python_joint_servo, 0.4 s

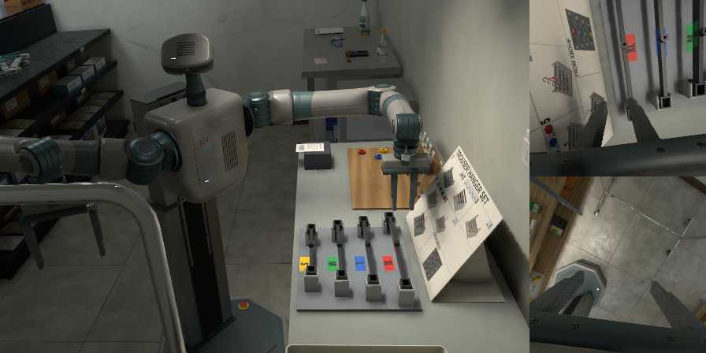R joints 61 124 -43 128 -64 97 -135, 220 -566 283, 0 0 -100, -54 -84 0, 128. L joints 89 46 -82 100 91 -97 1, 619 278 141, 1 0 -100, -79 -61 0, 40. Torso joints 691. Base. Camera 1255 -945 974, -62 63 -47, 74 67 -8
right.servo_j([1.068, 2.167, -0.742, 2.232, -1.108, 1.701, -2.361])
right.gripper.move(0.128)
left.servo_j([1.562, 0.809, -1.436, 1.740, 1.580, -1.692, 0.012])
left.gripper.move(0.040)
torso.move(0.691)
base.move(0.000, 0.000, 0.000)

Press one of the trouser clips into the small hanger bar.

right.servo_j([1.067, 2.166, -0.741, 2.232, -1.109, 1.701, -2.360])
left.servo_j([1.564, 1.064, -1.437, 1.843, 1.603, -1.695, -0.144])
